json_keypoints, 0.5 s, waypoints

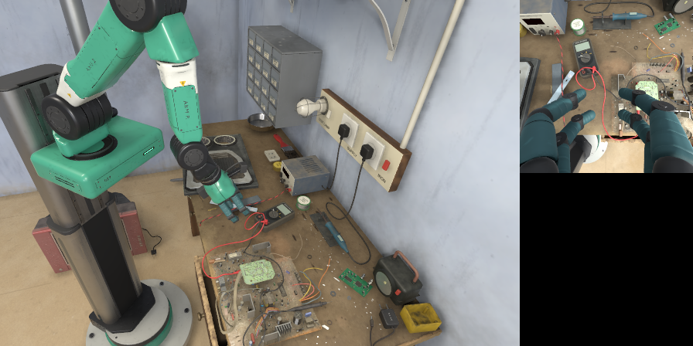R 462 106 171, 31 36 -88, 73 -69 -3, 46, tips 18 -36 147, 18 26 147, -18 26 147, -18 -26 147. Camera 765 -450 779, -32 73 -61, 90 43 5
{"arm": {"points": [424.6, 62.9, 276.6, 437.8, 128.9, 171.9, 485.7, 83.6, 170.1], "thumb": [18.4, -36.3, 146.5], "index": [18.4, 25.6, 146.7], "middle": [-18.4, 25.6, 146.7], "ring": [-18.4, -25.6, 146.7]}}

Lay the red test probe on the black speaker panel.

{"arm": {"points": [433.2, -27.3, 200.7, 471.2, 28.1, 100.2, 490.9, 6.6, 100.0], "thumb": [18.4, -12.4, 146.5], "index": [18.4, 11.1, 146.9], "middle": [-18.4, 11.1, 146.9], "ring": [-18.4, -11.1, 146.9]}}
